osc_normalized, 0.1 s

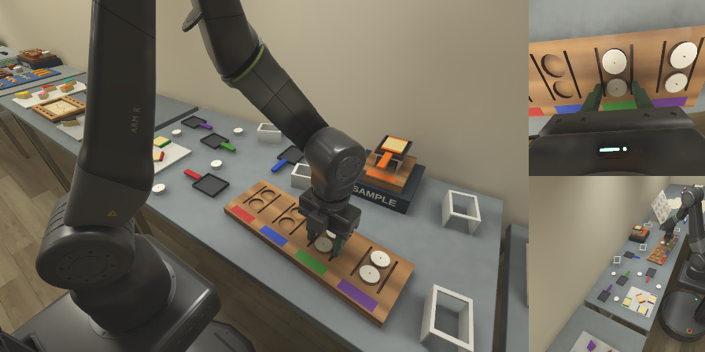R 369 -257 42, 0 0 -100, -11 -99 0, 54. Base. Camera 26 -385 512, 60 50 -62, 60 -80 -5

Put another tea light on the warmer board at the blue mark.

[0.006, 0.039, 0.053, 0.000, 0.000, 0.000, 0.02, 0.000, 0.000, 0.000]
